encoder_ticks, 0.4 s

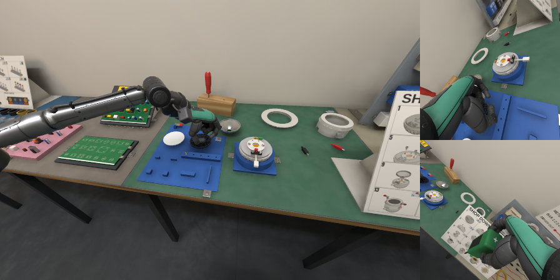R joints 146 82 -74 86 97 -110 -1, 405 -477 1195, 0 2 -100, 98 18 0, 37, tips 15 18 124, 24 70 125, 6 70 126, -10 43 56, -22 42 51. L joints 101 54 -86 106 87 -53 7, 561 106 871, -1 -5 -100, -69 72 -3, 7, tips 17 -31 106, 18 -63 108, 7 -44 74, -10 -40 66, -21 -39 60. Torso joints 153. Base. Head 11 27. Camera 199 16 1198, 74 16 -66, 18 -98 -5
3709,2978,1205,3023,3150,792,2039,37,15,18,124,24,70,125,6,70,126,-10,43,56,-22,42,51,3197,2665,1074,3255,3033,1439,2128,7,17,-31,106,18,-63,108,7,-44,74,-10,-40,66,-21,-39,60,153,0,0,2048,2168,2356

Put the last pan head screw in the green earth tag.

3710,2976,1206,3022,3149,790,2039,22,17,35,121,23,63,124,5,62,123,-10,44,56,-21,41,51,3145,2760,1085,3239,3069,1454,1988,7,17,-31,106,17,-63,108,7,-44,74,-10,-40,66,-22,-39,60,153,0,0,2048,2167,2357
